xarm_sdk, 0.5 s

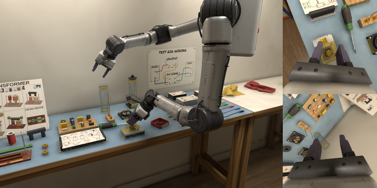R 636 113 1141, 57 8 -82, 76 34 56, 52. L 438 146 903, 65 23 -72, 33 -94 0, 40. Base. Camera -58 1043 1398, 41 -85 -32, -90 -43 -2
right.set_servo_cartesian([636.0, 112.8, 1140.5, 145.8, 7.5, 109.2])
right.set_gripper_position(470)
left.set_servo_cartesian([437.7, 145.8, 903.2, -179.9, -43.7, 19.4])
left.set_gripper_position(359)
base.move(0.0, 0.0, 0.0)

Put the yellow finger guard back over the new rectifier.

right.set_servo_cartesian([636.0, 112.8, 1140.6, 145.8, 7.5, 109.2])
left.set_servo_cartesian([428.5, 151.9, 941.3, -179.7, -43.0, 16.5])
base.move(0.0, -0.1, 0.0)
